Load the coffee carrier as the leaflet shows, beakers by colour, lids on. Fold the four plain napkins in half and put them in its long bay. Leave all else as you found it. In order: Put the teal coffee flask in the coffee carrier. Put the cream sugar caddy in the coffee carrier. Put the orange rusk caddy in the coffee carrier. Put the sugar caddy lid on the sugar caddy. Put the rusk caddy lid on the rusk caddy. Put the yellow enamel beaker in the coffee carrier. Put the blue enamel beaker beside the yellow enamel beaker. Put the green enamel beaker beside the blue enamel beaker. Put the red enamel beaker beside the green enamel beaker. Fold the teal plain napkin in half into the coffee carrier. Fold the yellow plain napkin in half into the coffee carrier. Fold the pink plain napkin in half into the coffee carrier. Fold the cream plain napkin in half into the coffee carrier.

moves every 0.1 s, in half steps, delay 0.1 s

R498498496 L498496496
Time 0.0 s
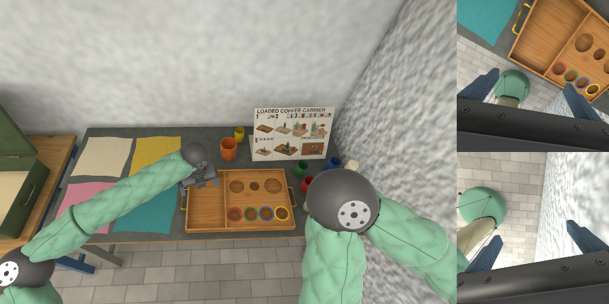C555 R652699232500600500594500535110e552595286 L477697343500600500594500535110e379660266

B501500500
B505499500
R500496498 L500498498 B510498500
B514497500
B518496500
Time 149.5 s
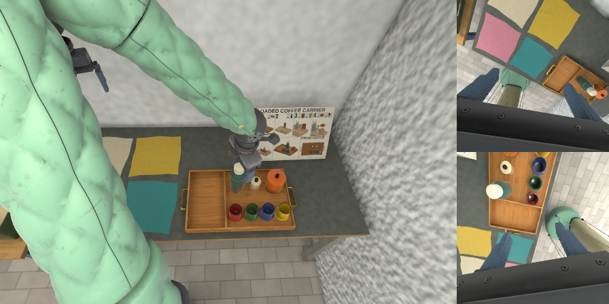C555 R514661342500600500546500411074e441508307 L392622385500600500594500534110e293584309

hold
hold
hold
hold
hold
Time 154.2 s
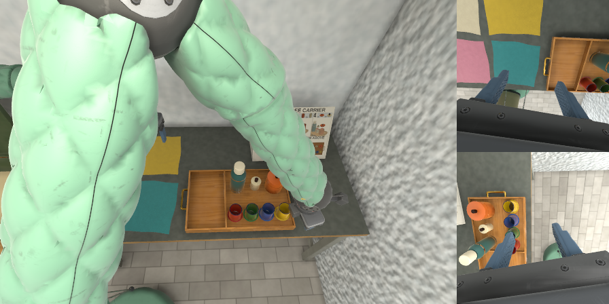C555 R565675312523597509530502405059e481516294 L429682385500600500599500486075e303614380

R559520539505482487500e569534504 L467594492500496500495
R559520539503482488500e563540507 L467598492500496500500
R559518543502482486497e563540505 L465598494500496500495
R557518544503482488500e563542505 L465596494500496500500
R559518543505480487500e565546503 L463598494500496500495
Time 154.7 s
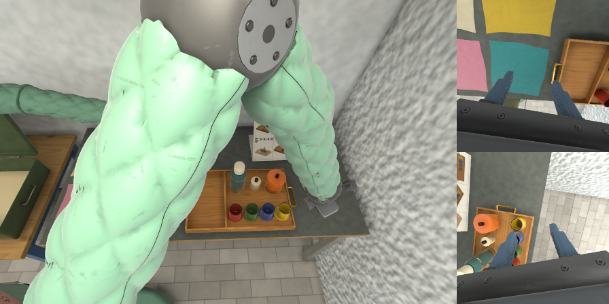C555 R581681323531594516545500411056e499522289 L421707383500600500599500490065e297628379

R559516543504480485500e565546503 L467596494502496500500
R557518540504482485496e563548503 L467594492502496500495
R548516535503484490500e553546506 L471580493500496500500
R539512528503486492500e541544509 L473568495
R533508524503488492500e527540521 L479556496500498498496
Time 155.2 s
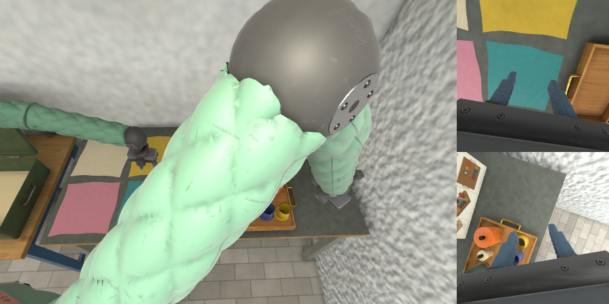C555 R595686334537590523558497419052e514530284 L414730382499600500600501493055e292639377

R531506523503490492500e516542534 L479552494
R527508521501492494500e508542547 L479550494500498500500
R526508517501492494497e499542557 L483546496
R521508512501492494497e491540561 L486538498500498500500
R517506510501492494500e489538558 L488532497
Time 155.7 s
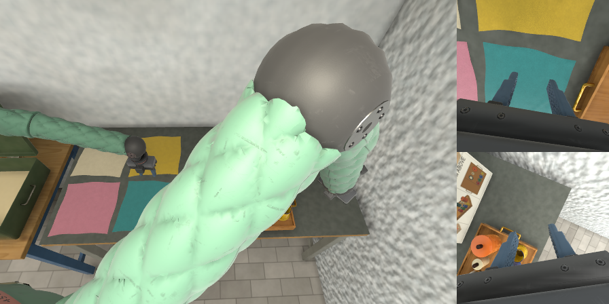C555 R603689339540588527564495423049e518535287 L410743382500600499600500495051e290646376

R507502505e486532552 L492516497502498500500
Re492524535 L494506497
hold
hold
hold
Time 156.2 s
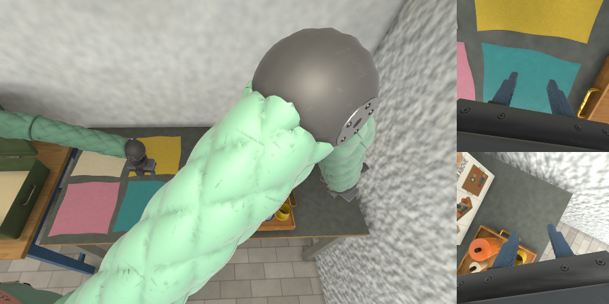C555 R605689341540587528565494425049e518537288 L409745381500600500600500496051e290647375

hold
hold
hold
hold
R493498493e488520536 L496496496
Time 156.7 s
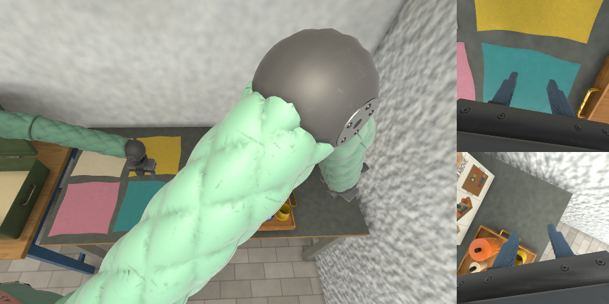C555 R605690341540587528565494425049e518537289 L409746381500600500600500495051e290647375

Re486520538 L496494496
hold
hold
hold
Re485522540
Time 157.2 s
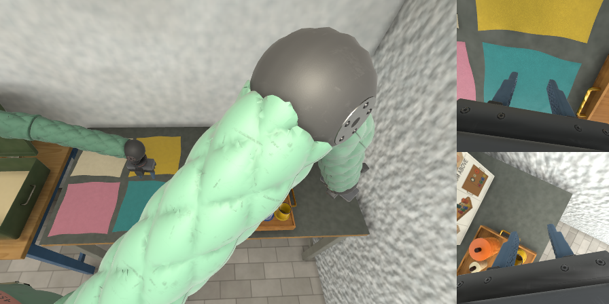C555 R605689341541587528565494425049e517537289 L409745381500600500600500495051e290647375

Re467526564
R495498495e448534591
Re437540602
R494498499e439548598
Re439554596
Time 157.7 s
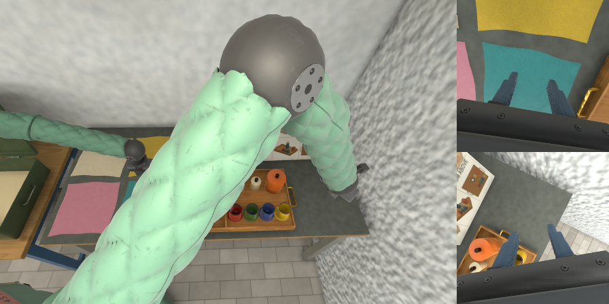C555 R604689341541587528565494425049e506541305 L409745381500600500600500495051e290647375

R498496496e442558591
Re444562587
Re445568583
Re445574579
R496496496502500498500e444578575
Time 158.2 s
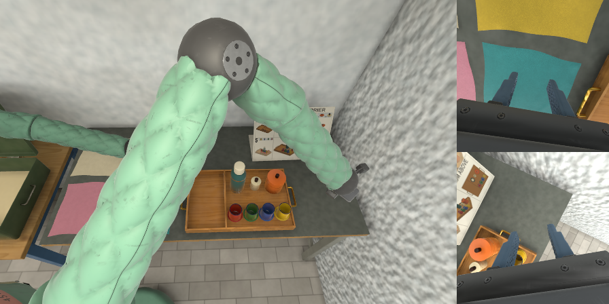C555 R605689340540587528565494425049e491553324 L409745381500600500600500495051e290647375

R496496498e452580568
Re451586566
Re453588562
Re456594557
R500496496500500500500e458592551
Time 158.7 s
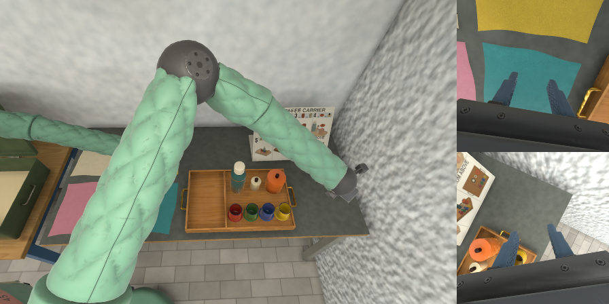C555 R604689341541587529565494425049e478570339 L409745381500600500600500495051e290647376

Re461598547
Re463602543
Re462602539
Re467600532
Re473598525
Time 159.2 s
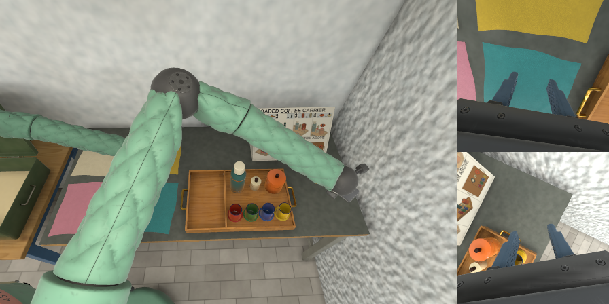C555 R604689340541587529565494425049e468592348 L409745381500600500600500495051e290647376

Re471608524
Re474610519
Re477608513
Re481604510
Re484608504
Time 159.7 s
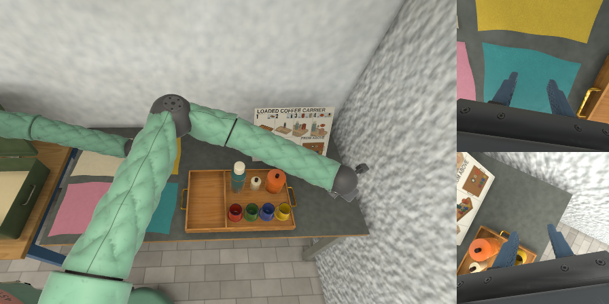C555 R604690340541587528565494425049e462617352 L409746381500600500600500495051e290648376

Re488604499
R498500496e487606495
Re489598493
hold
Re500528496
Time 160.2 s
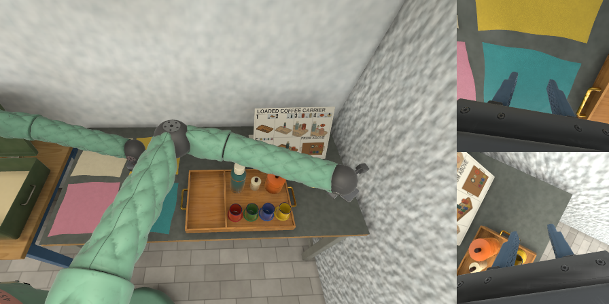C555 R604690341541587528565494425049e459638352 L409745381500600500600500495051e290647376

R498494498
hold
hold
Re500524496
Re499560490
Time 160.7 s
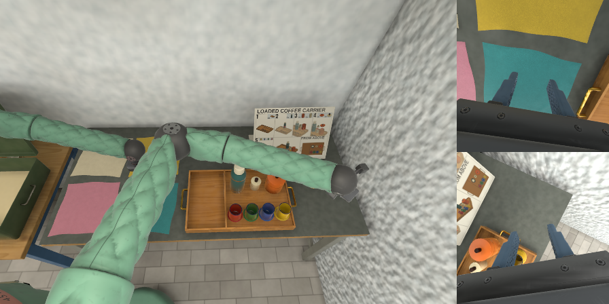C555 R604689341541587529565494425049e459640351 L409745381500600500600500495051e290647376

Re500592482
Re503602475
Re507602471
Re508600467
R498496496e512600462
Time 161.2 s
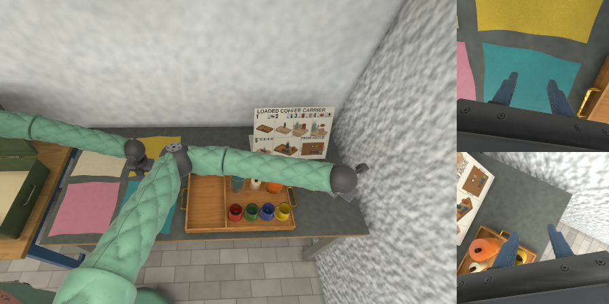C555 R604690341541587528565494424049e460663345 L409745381500600500600500495051e290647376

Re515592460
Re517590456
Re520588451
Re524586449
Re528582446
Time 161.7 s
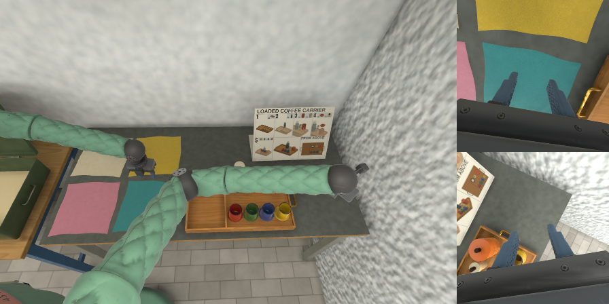C555 R604689341541587528565494424049e465685334 L409745381500600500600500495051e290647376

Re529578442
Re531572440
Re535568438
R498496498e537564435
Re539558435
